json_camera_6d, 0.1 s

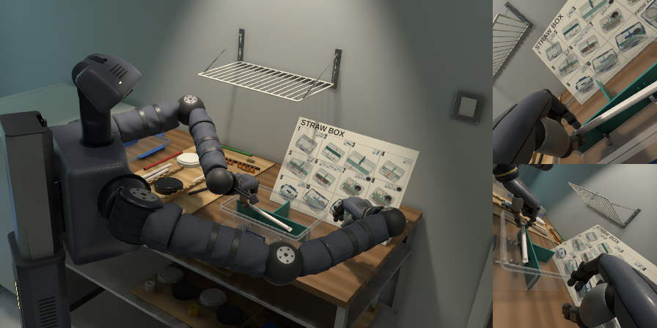R 266 168 1527, -21 57 79, -26 -82 52, 26, tips 15 26 124, 24 67 125, 6 67 125, -10 40 66, -22 39 59. L 8 119 1671, 4 67 74, -59 61 -53, 1, tips 15 -35 125, 16 -58 126, 7 -45 64, -10 -42 58, -21 -41 53. Base. Camera 1705, 6 -90 -43
{"right": {"position": [0.266, 0.168, 1.527], "rotation": [-0.942, 0.097, -0.321, -0.260, -0.815, 0.518], "gripper": 0.026, "thumb": [0.015, 0.026, 0.124], "index": [0.024, 0.067, 0.125], "middle": [0.006, 0.067, 0.125], "ring": [-0.010, 0.040, 0.066], "little": [-0.022, 0.039, 0.059]}, "left": {"position": [0.008, 0.119, 1.671], "rotation": [0.807, 0.415, -0.419, -0.589, 0.614, -0.526], "gripper": 0.001, "thumb": [0.015, -0.035, 0.125], "index": [0.016, -0.058, 0.126], "middle": [0.007, -0.045, 0.064], "ring": [-0.010, -0.042, 0.058], "little": [-0.021, -0.041, 0.053]}, "base": [0.000, 0.000, 0.000]}

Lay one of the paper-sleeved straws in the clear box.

{"right": {"position": [0.266, 0.169, 1.527], "rotation": [-0.942, 0.096, -0.321, -0.260, -0.816, 0.517], "gripper": 0.026, "thumb": [0.015, 0.026, 0.124], "index": [0.024, 0.068, 0.126], "middle": [0.006, 0.068, 0.125], "ring": [-0.010, 0.041, 0.066], "little": [-0.021, 0.039, 0.060]}, "left": {"position": [0.008, 0.120, 1.671], "rotation": [0.807, 0.412, -0.423, -0.590, 0.608, -0.532], "gripper": 0.000, "thumb": [0.017, -0.045, 0.122], "index": [0.017, -0.050, 0.123], "middle": [0.007, -0.045, 0.064], "ring": [-0.011, -0.042, 0.057], "little": [-0.021, -0.040, 0.053]}, "base": [0.000, 0.000, 0.000]}
